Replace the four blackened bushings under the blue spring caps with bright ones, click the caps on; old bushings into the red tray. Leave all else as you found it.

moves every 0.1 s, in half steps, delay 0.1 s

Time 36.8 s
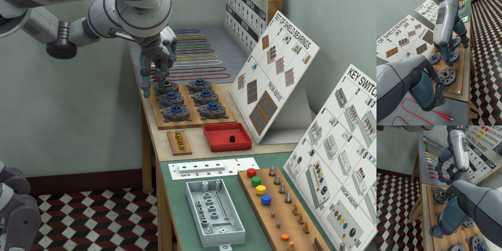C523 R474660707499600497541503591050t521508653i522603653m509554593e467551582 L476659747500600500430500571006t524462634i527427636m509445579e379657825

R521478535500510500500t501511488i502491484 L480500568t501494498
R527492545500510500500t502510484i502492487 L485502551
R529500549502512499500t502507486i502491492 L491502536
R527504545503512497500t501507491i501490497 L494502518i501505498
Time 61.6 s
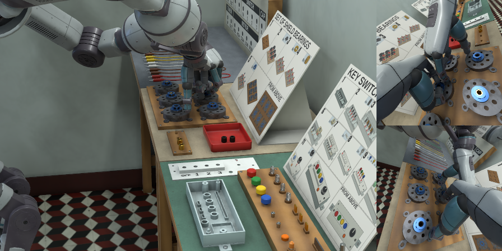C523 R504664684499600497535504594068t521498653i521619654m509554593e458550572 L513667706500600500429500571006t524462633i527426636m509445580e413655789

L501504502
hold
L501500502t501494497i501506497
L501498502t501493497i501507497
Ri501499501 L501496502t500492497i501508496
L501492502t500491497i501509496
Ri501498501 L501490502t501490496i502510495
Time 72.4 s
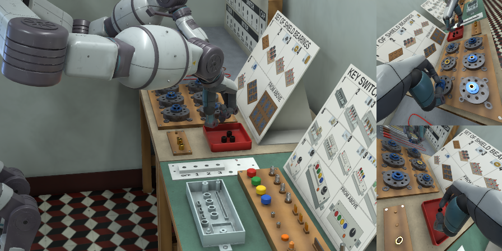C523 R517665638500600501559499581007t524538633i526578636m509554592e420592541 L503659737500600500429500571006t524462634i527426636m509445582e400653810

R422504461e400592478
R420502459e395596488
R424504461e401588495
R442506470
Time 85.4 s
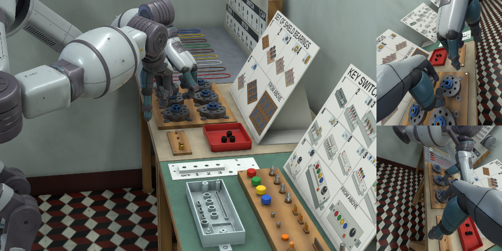C523 R478656648498600495534506594068t521498653i521618655m509555592e402612538 L493661679501600500429500571013t524465634i526418636m509446593e414660778

hold
hold
hold
R509508511 L498512488
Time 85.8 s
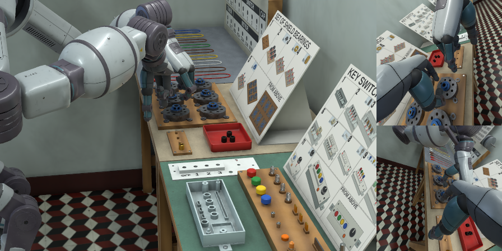C523 R478656648498600495534506594068t521498653i521618655m509555592e402612538 L491661678500600500429500571013t524465634i526418636m509446593e414661777

R518518522 L496522480
R520530522 L496530483
R517540517 L499528493
R508538509 L500518500500502500500
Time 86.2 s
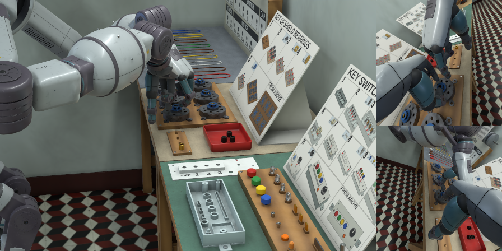C523 R481661651498600494534506594068t521498653i521618655m509555592e408607538 L491666675500600500429500571013t524465634i526418636m509446593e413662775

R501526504 L500504500
R500514500 L499498498500500500500
hold
Ri500501500 Lt500497500i500504500
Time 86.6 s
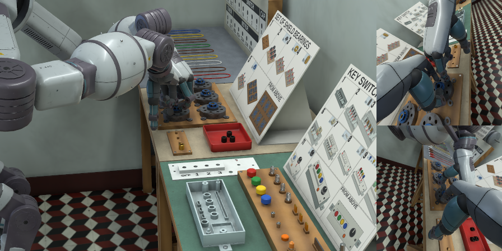C523 R481664652499600496534504594068t521498653i521618655m509555592e409605539 L490667675500600500430500571013t524465634i526418636m509446593e412663775

Lt500495500i501505500
Li501505500
Li501505500
Ri501502499 Lt500503500i500505500
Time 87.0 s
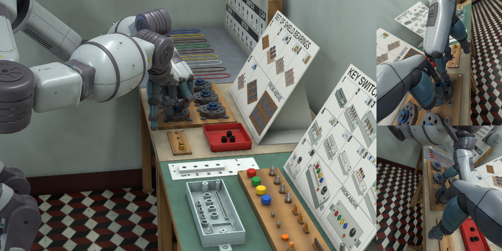C523 R481664652499600497534503594067t521498653i521617655m509555592e408606539 L490667675500600500430500571006t524461634i527423636m509446593e412663775

L503502500i500505500
Lt500500499i500502499
Lt500496498i500502498m500500498
Lt500494498i501503498m500500496
hold
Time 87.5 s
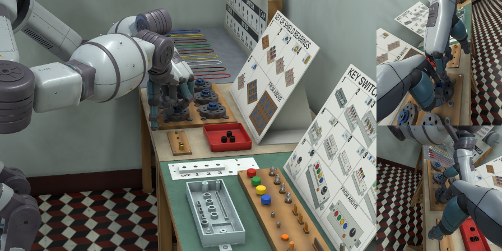C523 R481665652499600497534503594068t521498653i522619654m509555592e408606539 L491667675500600500430500571006t524463633i527427635m509446592e412663775

Li501505498m500500496
Ri500500501 Lm500500496
Lm500500496
Lm500500496
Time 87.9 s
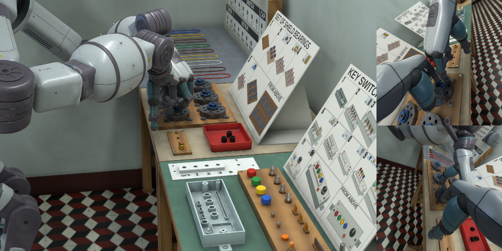C523 R481665652499600497534503594068t521498653i521619655m509555592e408606539 L491667675500600500430500571006t524462633i527426635m509446586e412663775

Lm500500496
hold
Lm500500496
hold
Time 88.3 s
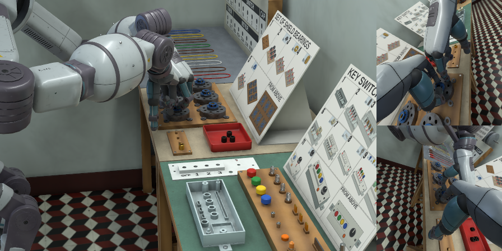C523 R481664652499600497534503594068t521498653i521618655m509555592e408606539 L491667675500600500430500571006t524462633i527426635m509446582e412663775

L503502500
Lm500499499
hold
Ri501500499
hold
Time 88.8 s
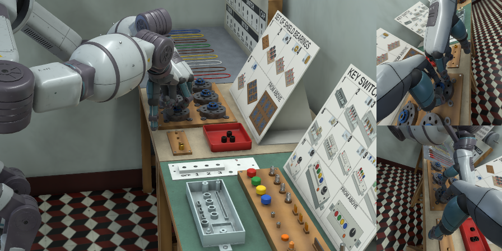C523 R481664652499600497534503594068t521498653i521618655m509555592e408606539 L491667675500600500430500571006t524462633i527426635m509445579e412663775

Lt501494498i501506498
Lt501493497i501507497
L501500502t500492497
Ri500499501 L501498502t501491496i502508496
L503496500t501492497
L503492500t501491496
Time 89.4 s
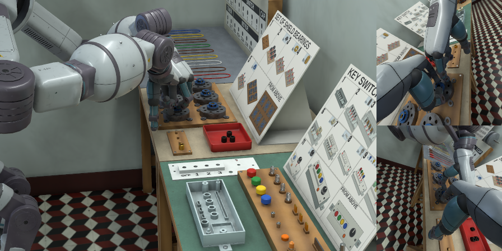C523 R481665652499600497534503594068t521498653i521619654m509555592e408606539 L491667675500600500430500571006t525462634i527427636m509445579e412663775

L500490500t500490496i501509495
L500488500i501510495
L500492500t501492497i501507496
Ri501499501 L501488502t501495498i500505498
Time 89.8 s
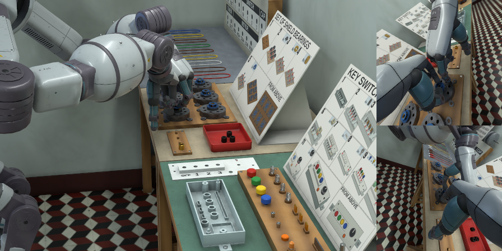C523 R481665652499600497534503594068t521498653i521618655m509555592e408606539 L491665675500600500430500571006t523462634i527427636m509445579e413662775

L499480511i501505498
R500506500t500501500i500498500 L493474526
R500498500496504501500t500504500i500495500 L485480551
R500488500497510500500t500508500i500491500 L478488572
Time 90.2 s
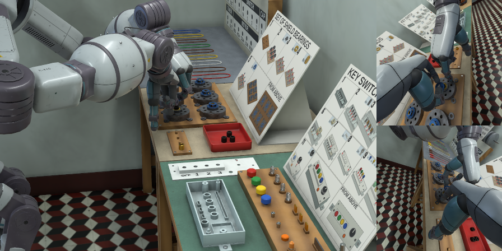C523 R481664652499600497535503594067t521499653i521618655m509555592e408606539 L490660678500600500430500571006t524462634i527427636m509445579e414661777

R501476502498512501500t500510500i500489500 L474494585
R503466507500510500500t500510499i500490498 L472496587t502493497i501506497
R512470521500510500500t500510495i500490493 L476500579t502492497i501507496
R521478535500510500500t501510488i501491487 L480502568t502491496i501508496
